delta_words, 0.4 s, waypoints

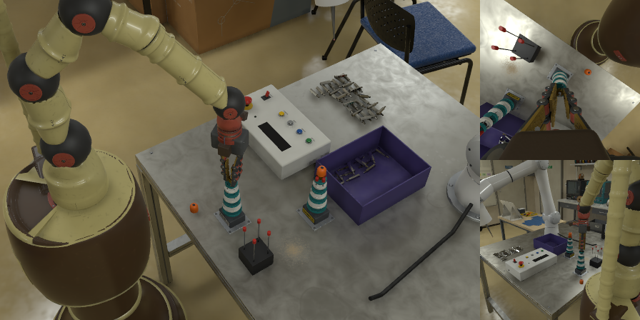R -34 1295 1101, 0 100 0, -93 0 37, 14. Base. Camera 1498, 0 74 67, 100 1 0

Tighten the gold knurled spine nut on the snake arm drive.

R right 0 cw 47 open 11 B500500500
